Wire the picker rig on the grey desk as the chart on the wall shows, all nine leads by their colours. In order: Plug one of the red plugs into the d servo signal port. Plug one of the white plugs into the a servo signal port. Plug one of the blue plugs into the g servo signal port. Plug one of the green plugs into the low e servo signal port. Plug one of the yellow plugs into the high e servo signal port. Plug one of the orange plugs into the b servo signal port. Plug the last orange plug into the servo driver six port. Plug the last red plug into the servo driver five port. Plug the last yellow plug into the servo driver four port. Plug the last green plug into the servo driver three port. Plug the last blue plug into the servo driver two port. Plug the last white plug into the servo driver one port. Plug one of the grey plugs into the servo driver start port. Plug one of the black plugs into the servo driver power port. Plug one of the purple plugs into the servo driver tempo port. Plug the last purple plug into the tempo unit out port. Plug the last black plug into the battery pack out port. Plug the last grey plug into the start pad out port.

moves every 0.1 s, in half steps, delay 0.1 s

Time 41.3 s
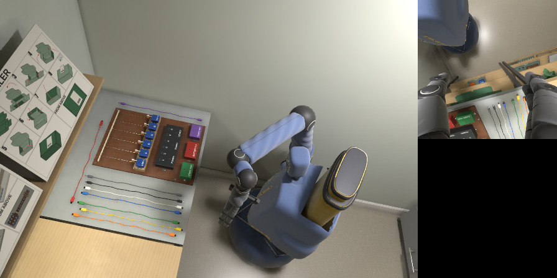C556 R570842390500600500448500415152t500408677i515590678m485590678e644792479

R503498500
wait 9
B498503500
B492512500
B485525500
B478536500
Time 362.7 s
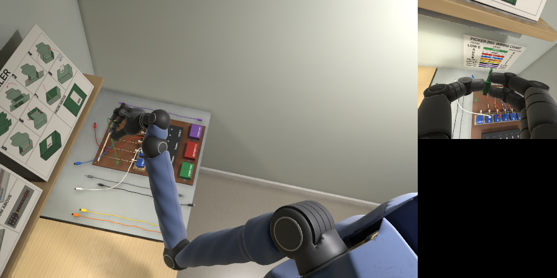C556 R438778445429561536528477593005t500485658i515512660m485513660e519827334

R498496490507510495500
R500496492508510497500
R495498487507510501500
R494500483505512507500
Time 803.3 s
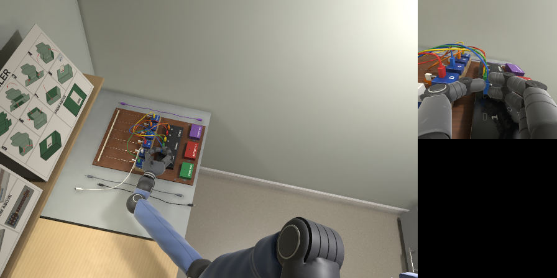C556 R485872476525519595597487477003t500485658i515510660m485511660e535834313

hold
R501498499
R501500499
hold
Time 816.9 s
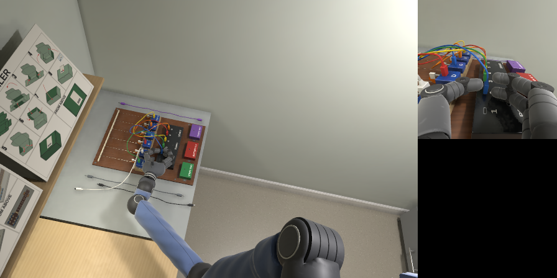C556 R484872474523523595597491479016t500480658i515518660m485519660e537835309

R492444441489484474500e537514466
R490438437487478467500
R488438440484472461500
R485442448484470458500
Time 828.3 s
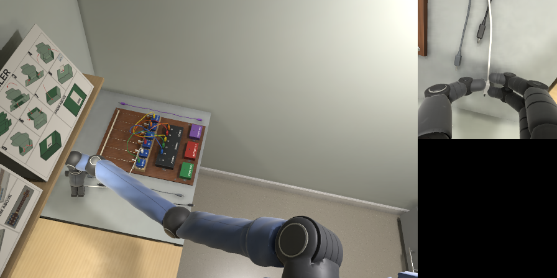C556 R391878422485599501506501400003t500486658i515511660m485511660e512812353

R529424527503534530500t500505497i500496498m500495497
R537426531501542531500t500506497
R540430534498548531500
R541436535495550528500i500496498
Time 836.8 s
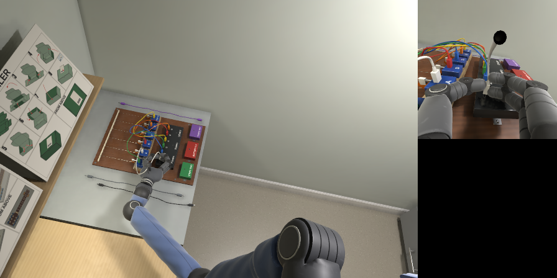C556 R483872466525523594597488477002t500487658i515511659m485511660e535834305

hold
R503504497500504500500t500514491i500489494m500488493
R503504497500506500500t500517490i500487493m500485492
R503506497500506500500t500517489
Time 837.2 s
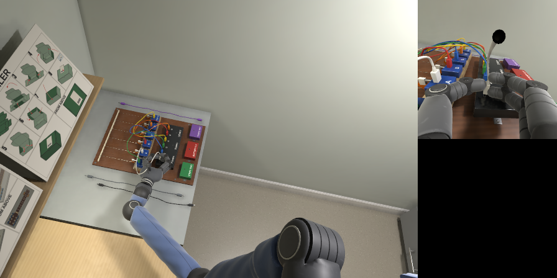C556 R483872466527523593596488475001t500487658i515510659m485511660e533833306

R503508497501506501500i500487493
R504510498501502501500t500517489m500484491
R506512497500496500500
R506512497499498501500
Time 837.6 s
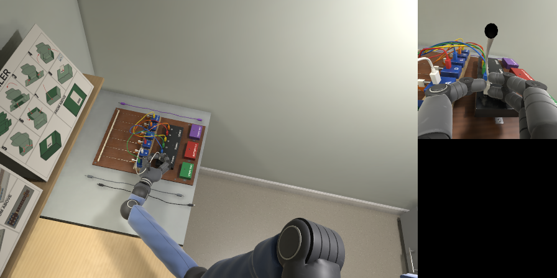C556 R483872466528522593596489474001t500487658i515510659m485511660e531833306

R506514497500502500500
R503516497500502500500
hold
R506516497
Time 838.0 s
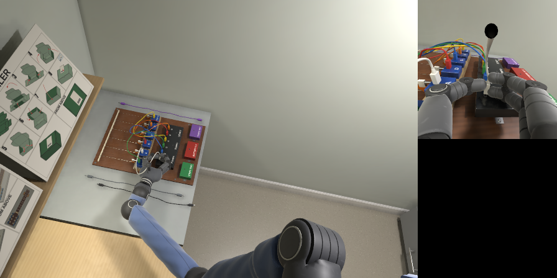C556 R483872466528523593596490474001t500487658i515510659m485511660e532833306

hold
hold
R504510498506500497500
R503506497508500497500t500516490i500488493m500485492
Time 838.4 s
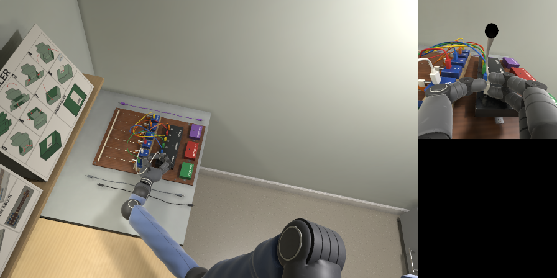C556 R483872466528522594596490474001t500487658i515510659m485511660e532833306

R501502499507498495500
R503498500
R503496500500500497500t500515491i500489494m500486493
R503496500500500497500
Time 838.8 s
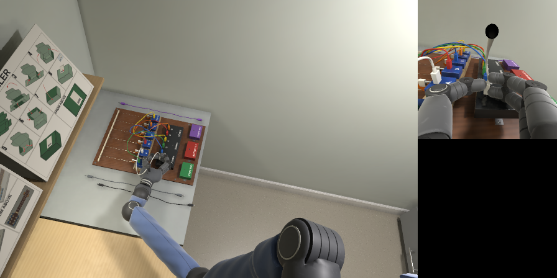C556 R483872466527520594596489475001t500487658i515510659m485511660e533833306

R504496498500500497500
R504498498
R504498498501500499500
R504500498501498499500
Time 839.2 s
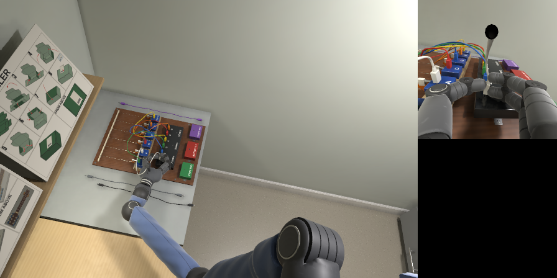C556 R483872466527520594596487475001t500487659i515510660m485511660e533834306

R504500501501500499500
R504500501500502500500
R503502500
R503504500501498499500
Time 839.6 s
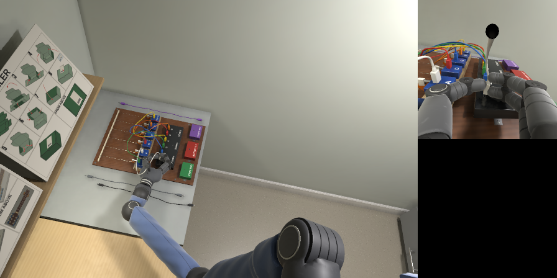C556 R483872466528520594596488475001t500487659i515510660m485511660e533833306

hold
R504504498503500500500
hold
R503506500
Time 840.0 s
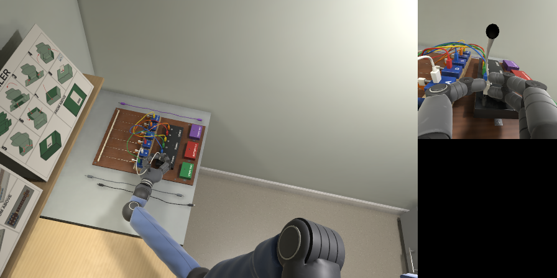C556 R483872466527519594596488475001t500487659i515510660m485511660e534834306

hold
hold
R503502500499502499500
R503498500
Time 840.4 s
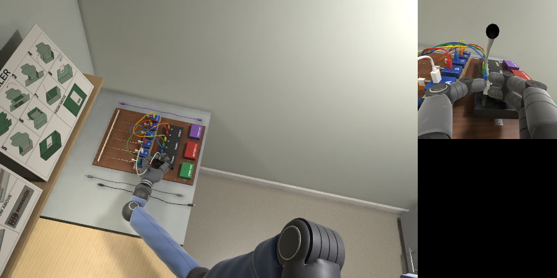C556 R483872466527519594596488475001t500487659i515510660m485511660e533833306

R503496497499500499500
R503494497
R504494498500500500500
R503492500499500501500
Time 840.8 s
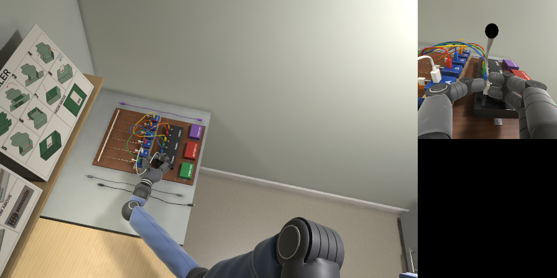C556 R483872466527521594596487475001t500487659i515510660m485511660e533834305

hold
hold
Rt500514492i500491495m500488494
Rt500514491i500490494m500487493
R503496497t500515491
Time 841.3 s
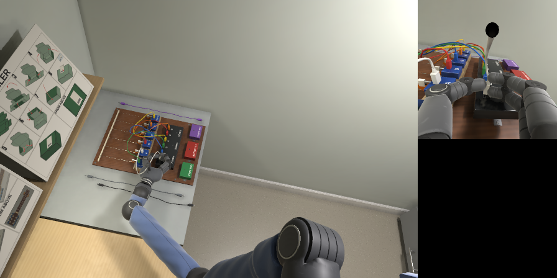C556 R483872466527521594596487475001t500487659i515509660m485511661e533833305

Rt500514492m500488494
R503496497499498499500t500512492i500492495m500489494
R501496499494494500500t500514491i500491494m500488493
R501496499492490500500t500515491i500489494m500487493
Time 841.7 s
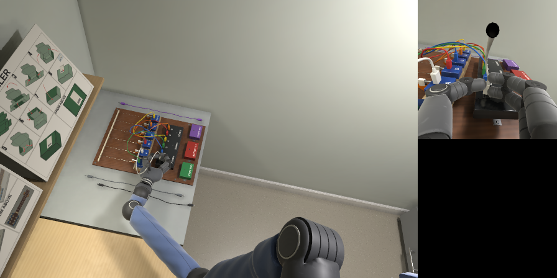C556 R483872466525523594596487477001t500487659i515509660m485511661e534834305

R503498497493492502500t500514492i500491495m500488494
Rt500511494i500493496m500490495
R501500499t500512493i500492496m500489494
hold
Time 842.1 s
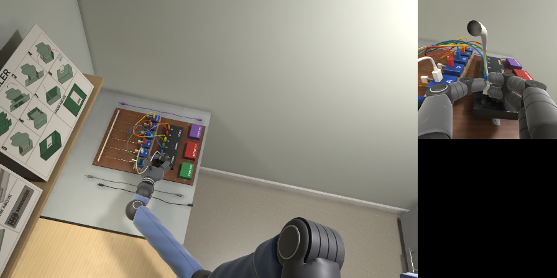C556 R483872466522526594597487481001t500487659i515509660m485511661e537835304

Rt500511493i500493496
Rt500512492i500491495
Rt500514491i500490494m500487493
R501498499t500515490i500489493m500486492
hold
Ri500489494
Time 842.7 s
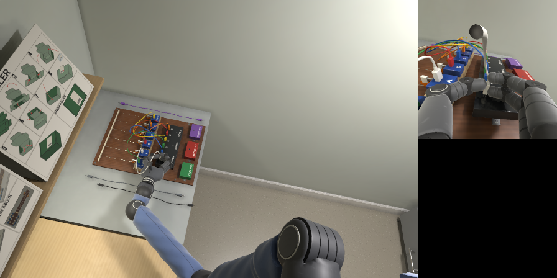C556 R483872466522526594597487481000t500487659i515509660m485511661e537835304

hold
R501498499500502497500
R501498499500504497500
R503498497500506497500
R503498497500504497500
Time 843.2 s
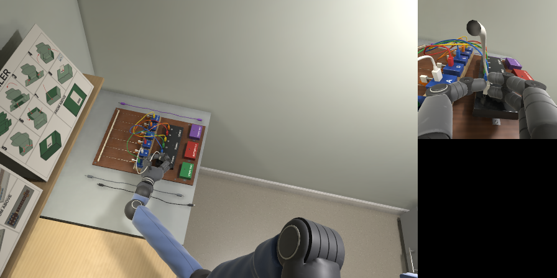C556 R483872466524526593597485479000t500487659i515509660m485511661e534834304

R504498498
hold
hold
hold
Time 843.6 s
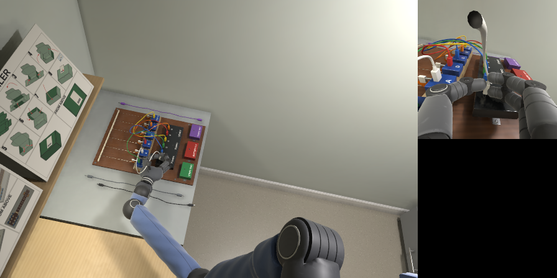C556 R483872466525526593596485478000t500487659i515509660m485511661e534834305

R506498497
hold
R507498498
hold
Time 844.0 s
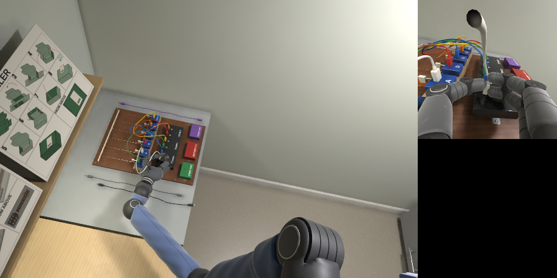C556 R483872466525526593596485478000t500487659i515509660m485511661e534834305

hold
hold
R504498498
R501498499
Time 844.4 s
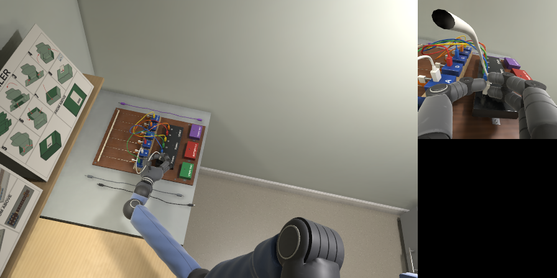C556 R483872466525526593596485478000t500487659i515509660m485511661e534834305

R501498501
hold
hold
R503498503
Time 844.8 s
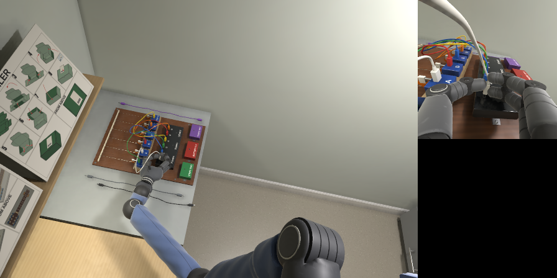C556 R483872466525526593596484478000t500487659i515509660m485511661e534834305

hold
R503500503503500500500
hold
hold
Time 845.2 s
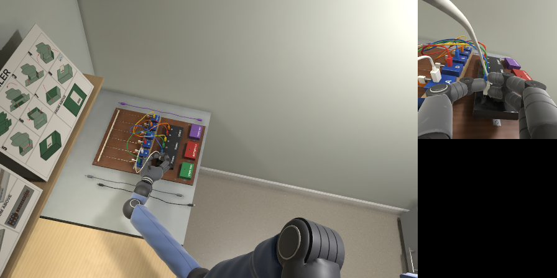C556 R483872466525526593596485478000t500487659i515509660m485511661e534834305

R503498500503500497500
R504498498506500497500
R504500498507500498500
R504500498507500498500
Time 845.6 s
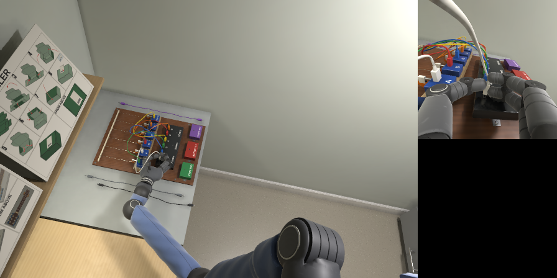C556 R483872466525523594596484478000t500487659i515509660m485511661e534834305

R504502498507500498500
R504502498507502498500
R504504498
R504504498504500498500
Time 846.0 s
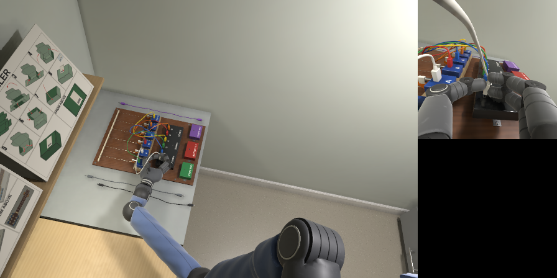C556 R483872466526519595596484477000t500487659i515509660m485511661e534834306

hold
hold
hold
R504502501496500502500
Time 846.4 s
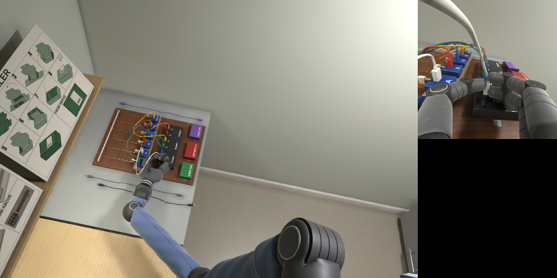C556 R483872466526518595596484477000t500487659i515509660m485511661e534834306

R504498501493498505500e506502505
R506498503492498503500
R506496503493500502500
R506496503
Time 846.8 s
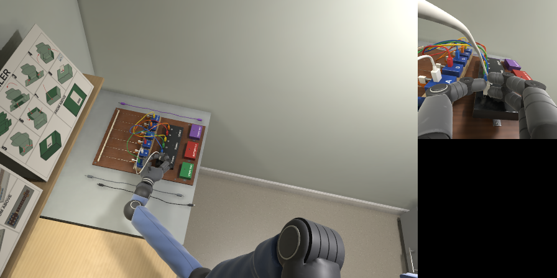C556 R483872466525525594597485479000t500487659i515509660m485511661e535834305

hold
R506496503
hold
hold
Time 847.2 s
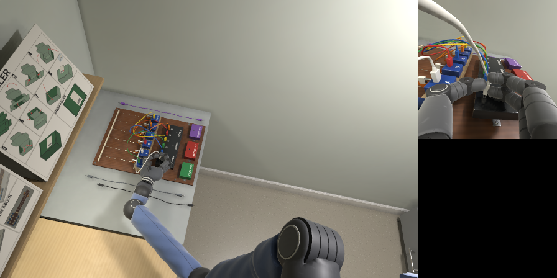C556 R483872466525526593597485479000t500487659i515509660m485511661e535834305

hold
R504498501
R504498501503500500500
R504498501504496498500
R503500500504492498500
R504500498504492498500
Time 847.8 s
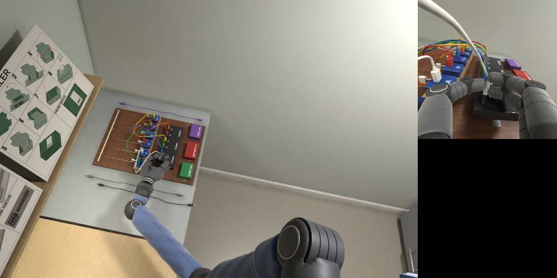C556 R483872466522524594597485481000t500487659i515509660m485511661e537835305

R506500500503490500500
R504500501503490500500
R503500500501490499500
hold
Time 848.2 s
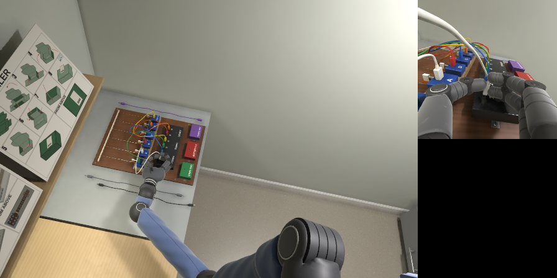C556 R483872466516523596598485487000t500487659i515509660m485511661e543837304

hold
R504500501500506500500
R504500501499514501500
R503498503499516501500
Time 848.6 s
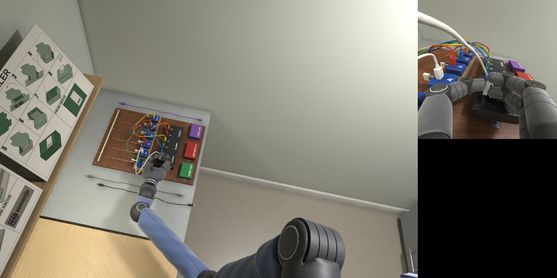C556 R483872467519524595598486484000t500487659i515509660m485511661e540836304

R503498500500514500500
R503498500500512500500
R503498500500512500500
R503498500500512500500
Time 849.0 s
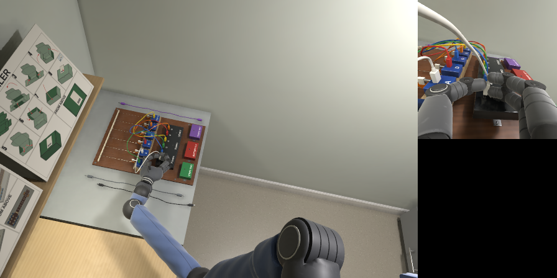C556 R483872466528525593596486475000t500487659i515509660m485511661e532833306

R503498500501510501500
R503498500501510501500
R503498500500510500500
hold
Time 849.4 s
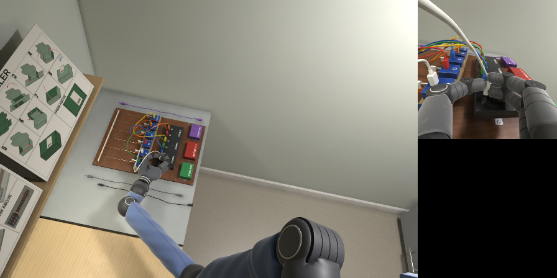C556 R483872467534525591594487469000t500487659i515509660m485511661e527830308

R504498498501504499500
hold
hold
hold
